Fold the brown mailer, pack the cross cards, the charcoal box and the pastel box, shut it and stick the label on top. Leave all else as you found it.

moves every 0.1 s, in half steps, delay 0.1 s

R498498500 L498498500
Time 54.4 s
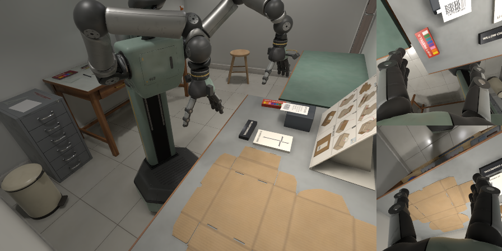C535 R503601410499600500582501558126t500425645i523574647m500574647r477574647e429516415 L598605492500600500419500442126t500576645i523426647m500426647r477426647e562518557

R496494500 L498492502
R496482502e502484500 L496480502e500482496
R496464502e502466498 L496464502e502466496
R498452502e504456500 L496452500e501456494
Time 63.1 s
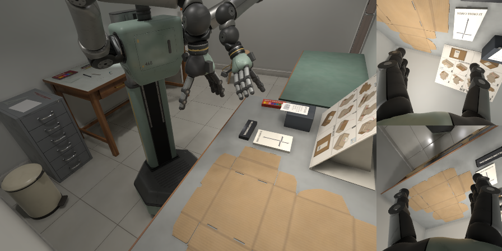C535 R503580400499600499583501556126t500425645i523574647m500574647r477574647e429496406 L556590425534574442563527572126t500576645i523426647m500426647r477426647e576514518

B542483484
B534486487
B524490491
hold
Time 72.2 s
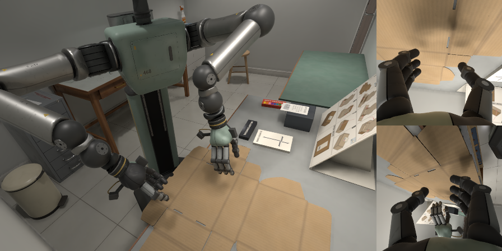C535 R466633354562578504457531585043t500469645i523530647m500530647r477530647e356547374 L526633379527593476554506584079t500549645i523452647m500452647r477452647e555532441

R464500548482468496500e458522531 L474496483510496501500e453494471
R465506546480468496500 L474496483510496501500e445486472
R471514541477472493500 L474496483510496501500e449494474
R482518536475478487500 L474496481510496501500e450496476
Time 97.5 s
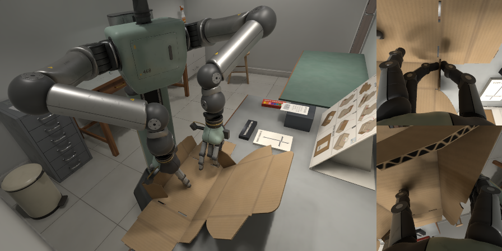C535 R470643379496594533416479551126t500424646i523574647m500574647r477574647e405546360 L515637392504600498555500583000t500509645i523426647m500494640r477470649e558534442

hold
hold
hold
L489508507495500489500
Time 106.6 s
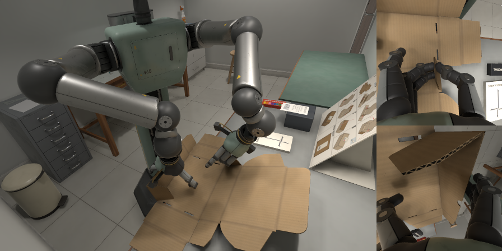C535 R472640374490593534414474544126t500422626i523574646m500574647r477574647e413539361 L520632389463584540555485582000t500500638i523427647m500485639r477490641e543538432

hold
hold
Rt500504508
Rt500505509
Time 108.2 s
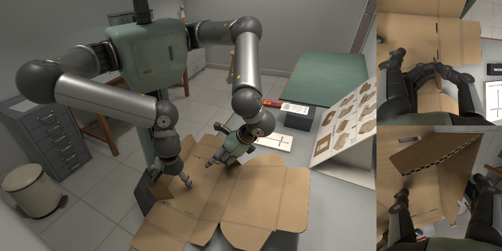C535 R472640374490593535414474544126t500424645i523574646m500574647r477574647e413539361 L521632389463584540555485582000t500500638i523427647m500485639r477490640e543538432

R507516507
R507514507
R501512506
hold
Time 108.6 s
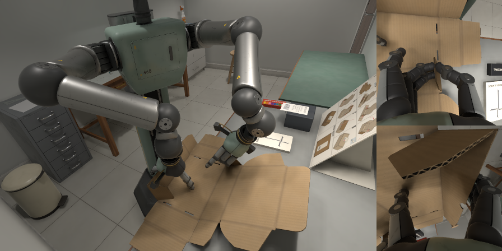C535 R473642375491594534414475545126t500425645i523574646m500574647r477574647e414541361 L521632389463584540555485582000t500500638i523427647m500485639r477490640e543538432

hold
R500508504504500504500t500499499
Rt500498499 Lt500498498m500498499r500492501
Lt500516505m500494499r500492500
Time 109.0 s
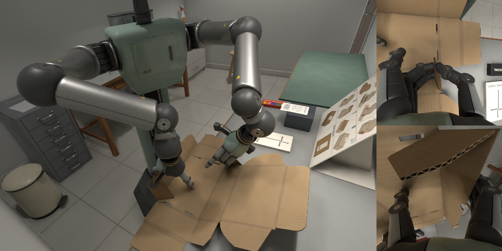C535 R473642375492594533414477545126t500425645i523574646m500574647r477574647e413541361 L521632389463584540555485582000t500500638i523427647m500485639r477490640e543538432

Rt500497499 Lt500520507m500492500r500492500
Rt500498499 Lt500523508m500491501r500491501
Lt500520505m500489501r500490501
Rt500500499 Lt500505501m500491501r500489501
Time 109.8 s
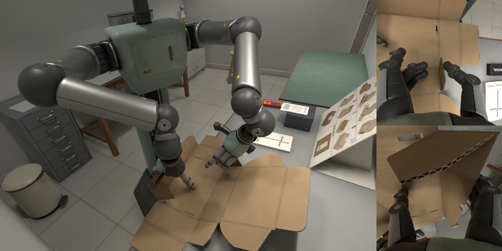C535 R473643375492594534414476545126t500424645i523574646m500574647r477574647e413541361 L521632389463584540555485582028t500515644i523427647m500469640r477468642e543538431

Lt500478488
Rt500503501 Lt500484490
Rt500503500 Lt500495497
Rt500502499 Lt500509506
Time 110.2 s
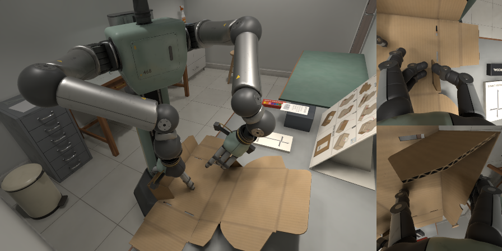C535 R473643375492594534414476545126t500425645i523574646m500574647r477574647e413541361 L521632389463584540555485582006t500493632i523427647m500469640r477466642e543538431

Rt500502498 Lt500523512
Lt500525512
Rt500502501 Lt500526510
Rt500503503 Lt500524506
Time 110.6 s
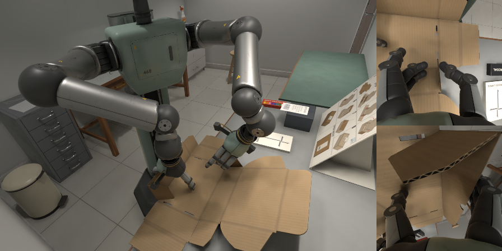C535 R474643375492594534414476545126t500424643i523574646m500574647r477574647e414541361 L521632389463584540555485582025t500512643i523427647m500469640r477466642e543538432

R497504506t500504504 Lt500502500
Rt500504504 Lt500489496
Rt500505504 Lt500482494
Rt500506504 Lt500476490
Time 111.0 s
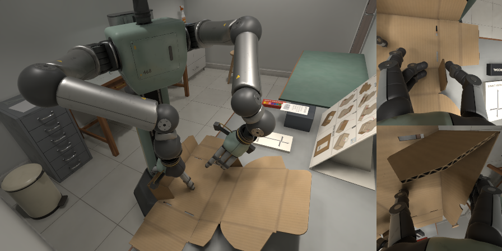C535 R473643375492594534414476545126t500424646i523574646m500574647r477574647e413541361 L521632389463584540555485582031t500518645i523427647m500469640r477466642e543538432

Rt500503502 Lt500477488
Lt500478487
Lt500486491
Lt500499499
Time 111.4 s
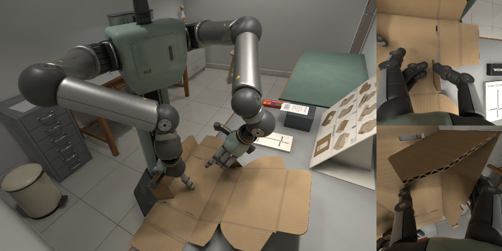C535 R473643375492594534414476545126t500426646i523574646m500574647r477574647e413541361 L521632389463584540555485582005t500492632i523427647m500469640r477466642e543538432

Lt500515508
Lt500513508
Lt500520508
Lt500520506
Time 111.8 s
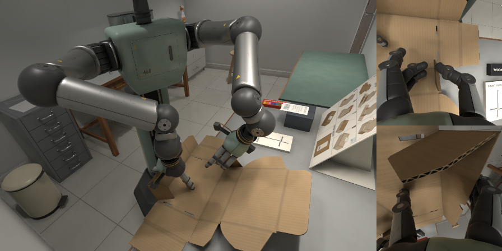C535 R473643375492594534414476545126t500425646i523574646m500574647r477574647e413541361 L521632389463584540555485582015t500502638i523427647m500469640r477466642e543538432

Lt500519505
Lt500514502
Lt500499499
Lt500492498
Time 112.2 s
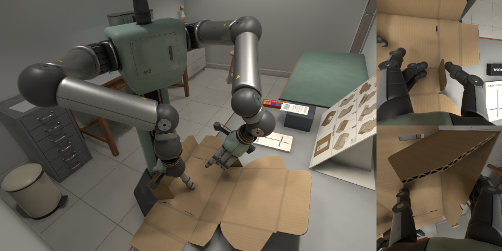C535 R473643375492594534414476545126t500425646i523574646m500574647r477574647e413541361 L521632389463584540555485582035t500522643i523427647m500469640r477466642e543538432

Lt500487497
Lt500482494
Lt500481493
Lt500482492
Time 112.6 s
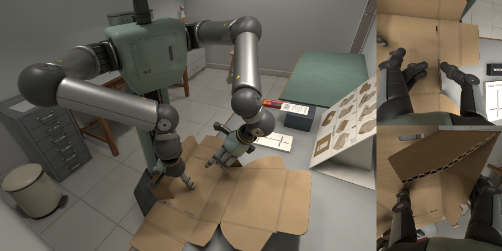C535 R473643375492594534414476545126t500425646i523574646m500574647r477574647e413541361 L521632389463584540555485582021t500508640i523427647m500469640r477466642e543538431

Lt500489494
Lt500500499
Lt500514505
Lt500518507
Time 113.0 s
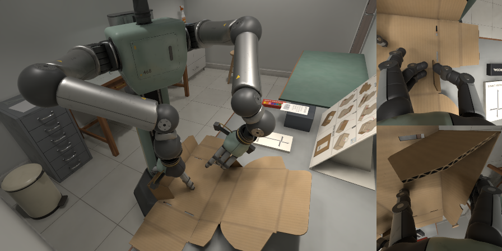C535 R473643375492594534414476545126t500425646i523574646m500574647r477574647e413541361 L521632389463584540555485582013t500500636i523427647m500469640r477466642e543538432

Lt500521508
Lt500522506
hold
Lt500499500
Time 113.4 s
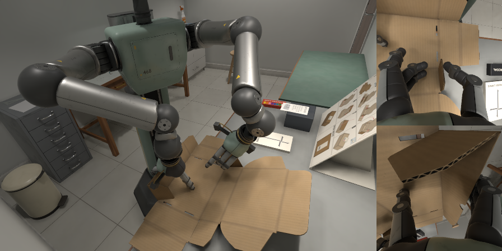C535 R473643375492594534414476545126t500425646i523574646m500574647r477574647e413541361 L521632389463584540555485582034t500521643i523427647m500469640r477466642e543538432

Lt500489498
Lt500485496
Lt500480493
Lt500479490
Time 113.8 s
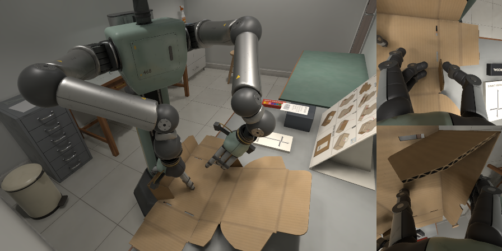C535 R473643375492594534414476545126t500425646i523574646m500574647r477574647e413541361 L521632389463584540555485582027t500514642i523427647m500469640r477466642e543538432

Lt500480489
Lt500488492
Lt500500499
Lt500516507
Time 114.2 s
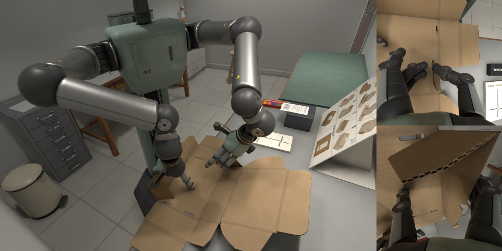C535 R473643375492594534414476545126t500425646i523574646m500574647r477574647e413541361 L521632389463584540555485582007t500495632i523427647m500469640r477466642e543538432

Lt500523511
L500492504t500525511
L500484504t500526508
L503480506t500511504
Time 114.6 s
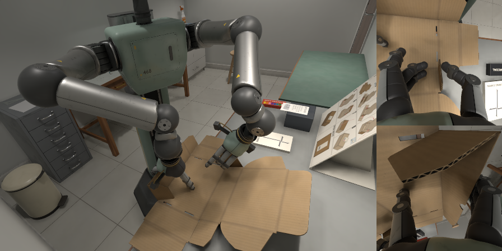C535 R473643375492594534414476545126t500425646i523574646m500574647r477574647e413541361 L521631389463584540555485582030t500517643i523427647m500469640r477466642e543538432

L505482513t500495499
R497498506 L506486517t500488497m500500501r500500501e507482509
R497490506 L506490517t500491499m500503503r500501503e507482509
R500484504 L506492517m500505503r500503503
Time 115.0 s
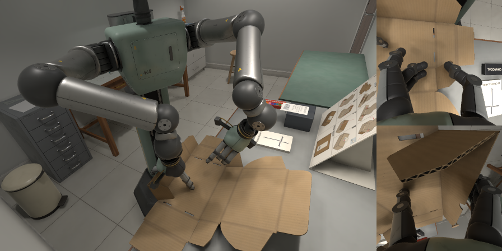C535 R473642375491594534414475545126t500426646i523574646m500574647r477574647e413541361 L522627391463584540555485582030t500517643i523427647m500469641r477466642e545534434

R500480502 L504496515t500500502m500504503r500502503
R500486502 L505498511t500501501m500501502r500501502
Lm500499503
L500500504m500498503
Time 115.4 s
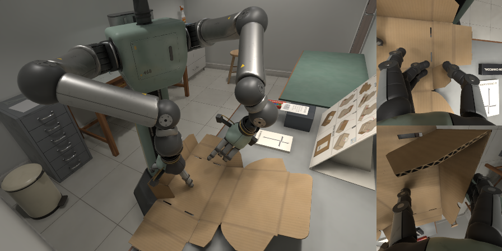C535 R473639375490593535414474545126t500428647i523574646m500574647r477574647e414540361 L523627393463584540554485583026t500516645i523427647m500472645r477467646e548532436

Lm500499502
hold
hold
hold
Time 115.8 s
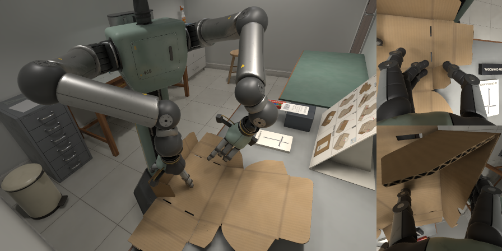C535 R473639375490593535414474545126t500428647i523574646m500574647r477574647e414540361 L523627393463584540555485582028t500516645i523427647m500471647r477467646e548532436

hold
hold
hold
hold
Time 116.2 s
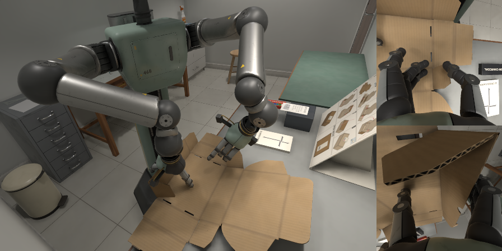C535 R473640375490593535414474545126t500428647i523574646m500574647r477574647e414540361 L523627393463584540555485582028t500516645i523427647m500471647r477467646e548532436

Rt500497498 L504498504t500514501i500501500r500501501
L509500505t500515501i500505500r500503501
L513500506t500513500i500508500r500503500
L511500505i500510500
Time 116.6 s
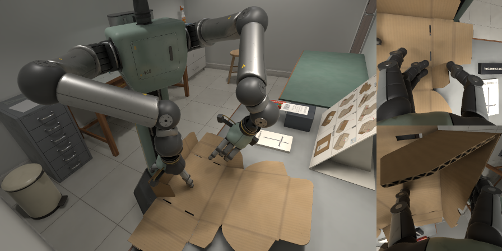C535 R473640375490593535414474545126t500426646i523574646m500574647r477574647e414540361 L524627393463584540555485582038t500527646i523430647m500471647r477469647e548532436

R500502502 L511498505i500510500
R498508502 L511498505i500510499m500499500
R498510500 L511498505i500510499
R500510498500502500500 L511500505i500510499
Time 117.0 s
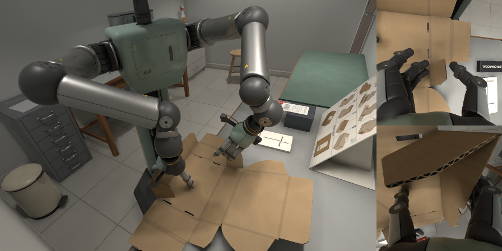C535 R473641375490593535414474545126t500425645i523574646m500574647r477574647e414540361 L527627393463584540555485582043t500531645i523443647m500470647r477470646e549532436

R500510500 Li500510500
R500510502 Li500511500
L500512502i500511500
L502526500i500512500
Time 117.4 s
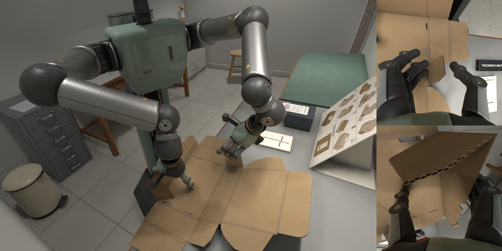C535 R473642374491593534415475545126t500425645i523574646m500574647r477574647e414541361 L528627394463584540555485582043t500531645i523456646m500470647r477470646e549532436

L502532500i500512500
Rt500499499 L500530498500500502500t500498499i500499500m500501499r500501500
Rt500498499 L497518490501500506500t500495499i500498500m500503499r500503500
L492510483503502512500t500501500i500505500m500499500r500500501
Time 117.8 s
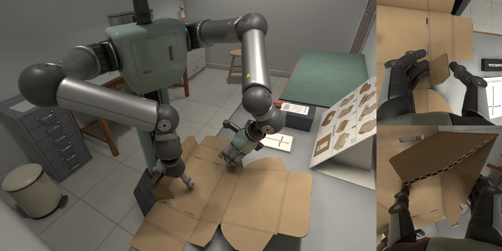C535 R473642374491594534414476546126t500426645i523574646m500574647r477574647e413541361 L528634393462583540555485582042t500530645i523464646m500471646r477471646e548537435

L488502479502502514500i500507500m500499500r500499500
L488500479503500512500
Rt500497499 L493498487501500506500t500501500
hold
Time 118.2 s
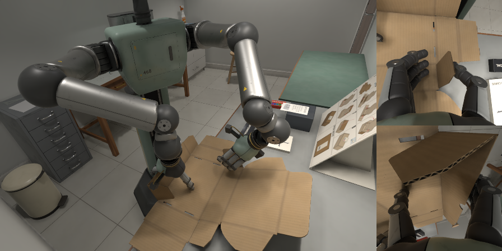C535 R473642374491594534414476545126t500425645i523574646m500574647r477574647e413542361 L526634388455579542557489581043t500531645i523469646m500470646r477470646e539542429

R500504502
hold
Lt500499500i500502500m500501500r500501500
Lt500495500i500505500m500504500r500505500
hold
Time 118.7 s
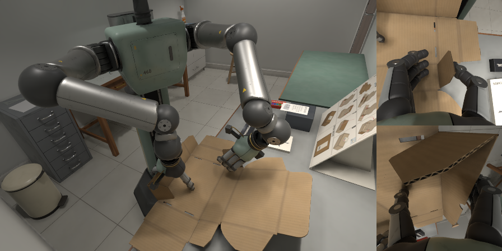C535 R473642374491594534414475545126t500425645i523574646m500574647r477574647e414542361 L526634388455579542557489582043t500531645i523470646m500470646r477470646e539542429

Lt500495500i500505500m500504500r500505500
Lt500495500i500505500m500504500r500505500
Lt500495500i500505500m500504500r500505500
Lt500495500i500505500m500504500r500505500
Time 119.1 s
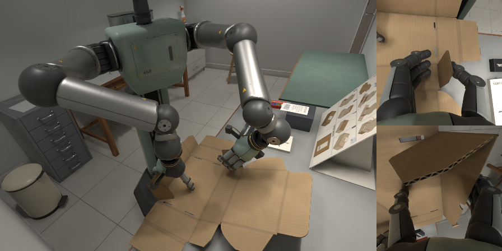C535 R473642374491594534414475545126t500425645i523574646m500574647r477574647e414542361 L526634388455579542557489582034t500526645i523476646m500475646r477476646e539542429

Lt500495500i500505500m500504500r500505500
Lt500495500i500505500m500504500r500505500
Lt500495500i500505500m500504500r500505500
Lt500495500i500505500m500504500r500505500
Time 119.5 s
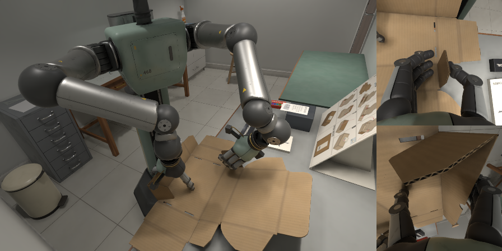C535 R473642374491594534414475545126t500425645i523574646m500574647r477574647e414542361 L526634388455579542557489582024t500521645i523482646m500480646r477482646e539542429

Rt500497498 Lt500501500i500505500m500504500r500505500
Lt500502500i500505500m500504500r500505500
Li500505500m500504500r500505500
Li500505500m500504500r500505500
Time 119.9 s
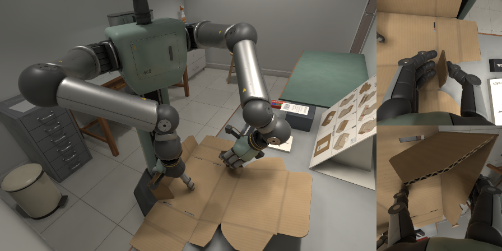C535 R473642374491594534414475545126t500424645i523574646m500574647r477574647e414542361 L526634388455579542557489582018t500520645i523487647m500484646r477488647e539542429

Rt500497499 Li500505500m500504501r500505500
Li500505500m500504501r500505500
Li500504500m500505500r500504500
Li500503500m500506500
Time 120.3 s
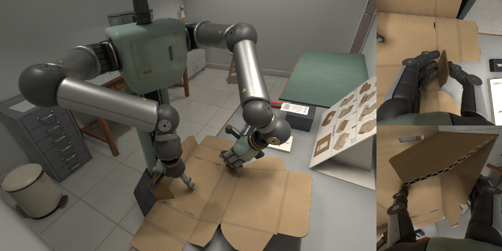C535 R473642374491593534414475545126t500424644i523574646m500574647r477574647e414542361 L526634388455579542557489582015t500521645i523493647m500489647r477493647e539542429

Lm500506500
Rt500498500 Lt500493498i500503499m500503499r500503499
Lt500484494i500508496m500506496r500508496
Rt500499500 Lt500476489i500512494m500510494r500512494
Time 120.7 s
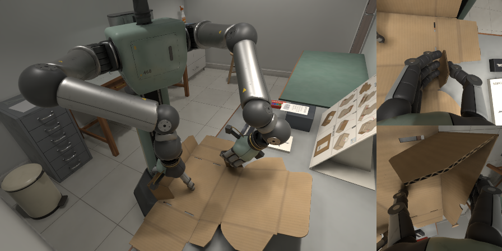C535 R473643374491594534414475545126t500423644i523574646m500574647r477574647e414542361 L526634388455579542557489582008t500520645i523496647m500495647r477496647e539542429

Rt500501500 Lt500477489i500511494m500510495r500512494
Rt500502500 Li500512494r500513494
hold
Rt500503501 Li500513494
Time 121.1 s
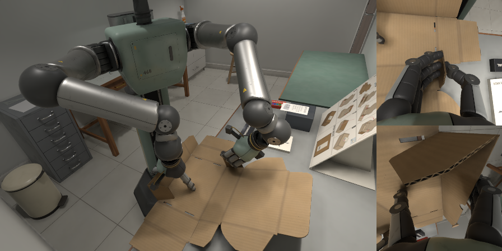C535 R473643374491593534414475545126t500421644i523574646m500574647r477574647e414542361 L526634388455579542557489582000t500514643i523498645m500498644r477499645e539542429

Rt500504501
hold
Rt500505502
hold
Rt500506503
hold
Rt500507503
hold
Rt500507503
hold
R493504505t500507503 L497498506500502500500
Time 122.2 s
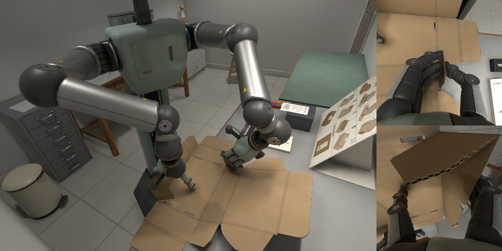C535 R474643374492594534414476546126t500423644i523574646m500574647r477574647e414542361 L526634388455579542557489582000t500514643i523498646m500498644r477499646e540542429

R491504509502502504500t500507503 L495498506
R488504513502504504500 L494498503500504500500
R486504513502506504500 L492498503500506500500
R487504511 L492498503
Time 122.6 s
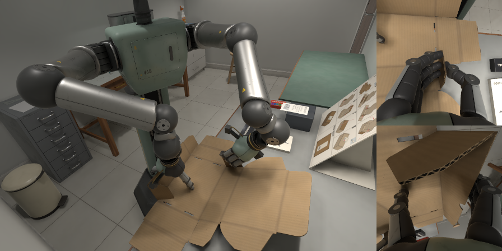C535 R473643375492594534415476547126t500425645i523574646m500574647r477574647e412542361 L525634388456579543558489580000t500514643i523498646m500498644r477499645e539542429

R487504511502504504500 L492498503500504500500
R488504513502504504500 L492498503500506500500
R488504513502504504500 L492498503i500514493m500507497
R489506511504504502500 L492498503500504500500e494496497
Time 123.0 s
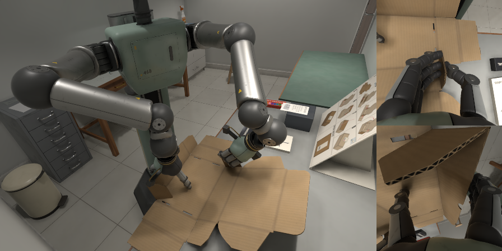C535 R471643377493594534417476550126t500425645i523574646m500574647r477574647e409542361 L524634388457579544561489579000t500514643i523497646m500499644r477500645e537542428

R493510507t500504502 Li500515492r500510495e498496498
R495514506
R495518506 L500498504500500502500
R495518506503500506500t500503501 L495498506497500494500
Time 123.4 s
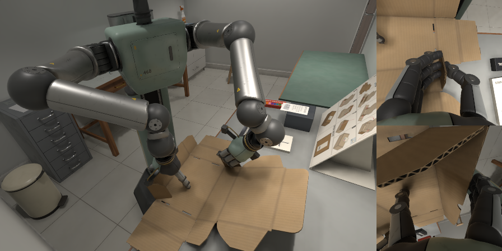C535 R470643377496594534417478551126t500426646i523574646m500574647r477574647e407543360 L523634388458579545562489578000t500514643i523497646m500499644r477501645e537540428

R496518504 L487498511488500481500
L480498516483502470500
L480498518480502467500
Rt500502500 L478498516480502467500
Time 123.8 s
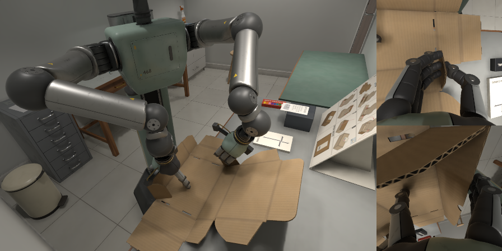C535 R470643377497594533417479552126t500426646i523574646m500574647r477574647e406543360 L521634390471588537560487579000t500514643i523498646m500499644r477500645e544536432

L476498515480500465500
Rt500501500 L476500515482500468500
L476502515480500467500
L476504515480500465500
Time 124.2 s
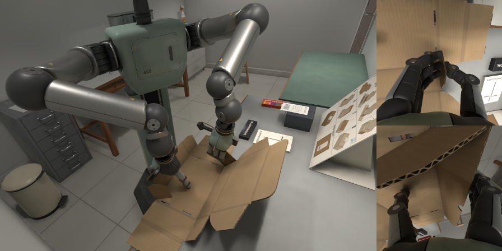C535 R471643377497594533417480551126t500426645i523574646m500574647r477574647e406543360 L517635392494597522556485581000t500514643i523498646m500499645r477500645e549530437

Rt500499500 L476506515480502465500
L478506516482502468500e454480481
L478508514480500465500e438476477
L480512514480500465500e429486472
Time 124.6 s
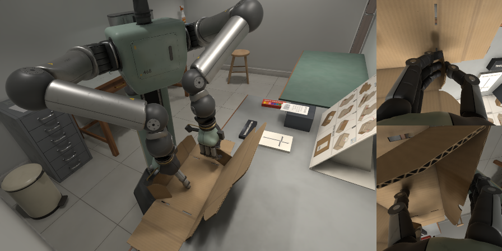C535 R470643377497594533417479551126t500426645i523574646m500574647r477574647e406543360 L513637394519598507552484584000t500514643i523498646m500499645r477500646e544526435

Rt500498500 L481512512480500465500e425498469
L485510510485500474500e438504475
L491506507491502487500
Rt500498499
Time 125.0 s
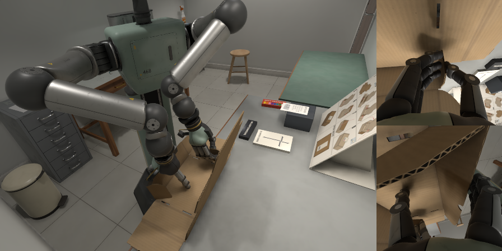C535 R470643377497594533417479551126t500426646i523574646m500574647r477574647e406543360 L510639396538592494549485586000t500514643i523498645m500499645r477500646e530525430

L498498502
Rt500497498
Li500491502
Li500490503
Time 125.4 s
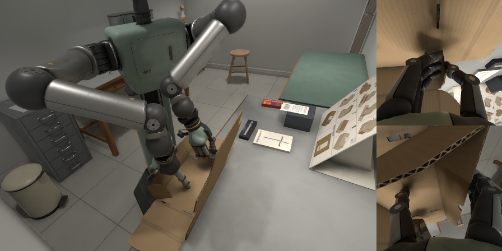C535 R470643377497594533417479551126t500426646i523574646m500574647r477574647e406543360 L510639396538592494549485586000t500514643i523498646m500499645r477500646e530525430

Rt500496498 Lt500480490i500485505
Li500485504m500510495r500512493
Lt500483491i500484504
Li500486502r500513493
